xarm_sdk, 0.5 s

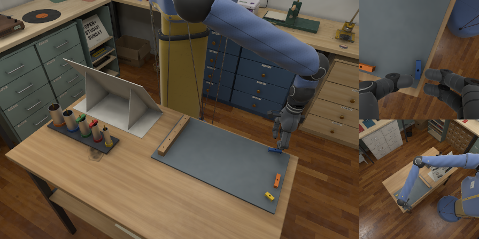R 783 134 77, -1 0 -100, -88 48 1, 18, tips 0 -22 158, 15 19 160, -15 19 160. Base. Camera 1317 -474 853, -68 22 -70, 28 96 3
arm.set_servo_cartesian([782.9, 133.7, 77.3, 179.6, -0.3, -118.5])
arm.set_gripper_position(103)
arm.move_thumb(0.0, -21.6, 158.4)
arm.move_index(15.2, 19.3, 160.3)
arm.move_middle(-15.2, 19.3, 160.1)
base.move(0.0, 0.0, 0.0)

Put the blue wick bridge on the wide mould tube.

arm.set_servo_cartesian([783.5, 132.0, 62.3, 180.1, 0.2, -118.6])
arm.set_gripper_position(101)
arm.move_thumb(0.0, -21.9, 158.4)
arm.move_index(15.2, 18.5, 160.2)
arm.move_middle(-15.2, 18.5, 160.1)
